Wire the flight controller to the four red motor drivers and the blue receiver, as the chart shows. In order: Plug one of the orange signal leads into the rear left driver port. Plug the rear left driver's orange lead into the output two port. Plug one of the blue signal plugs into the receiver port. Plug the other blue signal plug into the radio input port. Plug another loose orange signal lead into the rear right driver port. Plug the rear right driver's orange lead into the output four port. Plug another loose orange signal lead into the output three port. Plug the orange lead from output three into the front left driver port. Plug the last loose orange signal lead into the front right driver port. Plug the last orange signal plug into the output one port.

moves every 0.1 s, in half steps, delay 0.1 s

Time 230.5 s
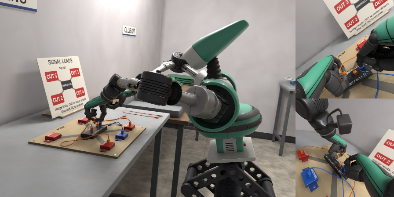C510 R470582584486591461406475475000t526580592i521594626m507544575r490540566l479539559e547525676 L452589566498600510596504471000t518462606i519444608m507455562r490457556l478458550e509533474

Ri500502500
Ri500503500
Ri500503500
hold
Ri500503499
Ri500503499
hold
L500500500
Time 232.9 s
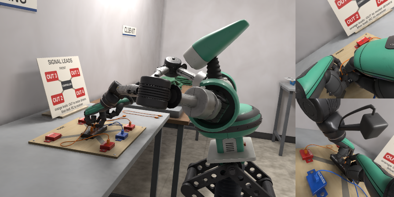C510 R467590572486591461407474475000t526582591i521607624m507544575r490540566l479539559e537531669 L452595566499599514596504474000t518462606i519443608m507455562r490457556l478458550e509536474

R499514496
R501518497
R503520497
R504524499i500494502 L503506501
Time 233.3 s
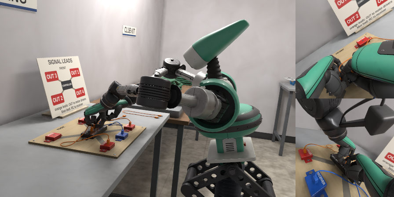C510 R466593571485591461407473475000t526582590i521609623m507544575r490540566l479539559e536533668 L452595566499599514597504474000t517462606i519443609m507455563r490457556l478458550e509536474

R504528499i499491503
R503530497i499491504
R503528497i497492503 Li506524482
R503530497
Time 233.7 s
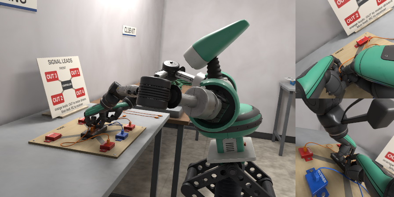C510 R466595571483590460407471475000t526583589i523613621m507544575r490540566l479539559e536537669 L452596566500599514597504474000t517461606i518443609m507455563r490457556l478458550e509537474

Ri496488504
hold
hold
L497502499500500500500t504477483i506524481
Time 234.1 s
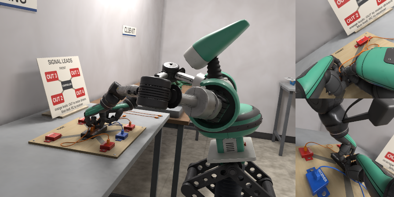C510 R467595571481589459408469476000t526582589i522613621m507544575r490540566l479539559e536539670 L452596566500599514597504474000t517461607i518443609m507455563r490457556l478458550e509537474

hold
hold
hold
hold
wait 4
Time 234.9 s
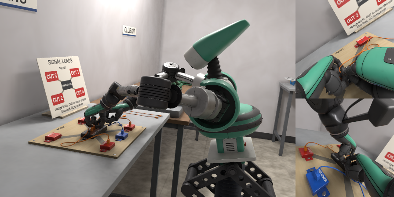C510 R467595571481589459408469476000t526582590i521613621m507544575r490540566l479539559e536539670 L452596566499599514597504474000t517461607i518443609m507455562r490457556l478458550e509537474

R501528497 Lt503479485i505522483m500500501r500500501l500500501
R501530497 Lt502489492i503512490m500501505r500502503l501501503
Lt501503499i500498497m500502508r500501505l501502507
Lt500510500i499491498m500500506r500502505l501502507
R502520499 Lt500512501i499490499m500500504r500501505
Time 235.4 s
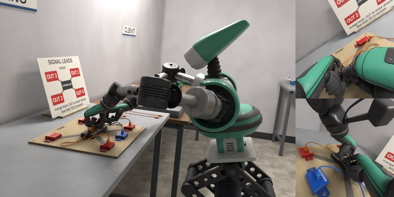C510 R467596571480589459408469476000t526582590i522613621m507544575r490540566l479539559e536539670 L452596566500599514597504474000t518462606i518442607m507457568r490458560l479460555e509537474

R502510499 Lt500510502m499500504l500501503
R500494500 L497492497t500503500i500498500m499500505r500500505
R501478504i497490504 L498480494m500500503r500500505
R506464510i497491503 L499462481r500500505
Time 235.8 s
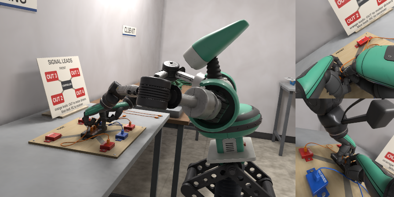C510 R467594571483590460407472475000t526581591i520608623m507544575r490540566l479539559e536537670 L452595565500599514597504474013t518473607i518433607m506456574r490460565l479461559e509537473

R508454520i498493502 L495448465r500500501
R509452539 L492432452r500500499
R511454556e548456528 L490428446r500500498
R511448567e556460534 L491438456
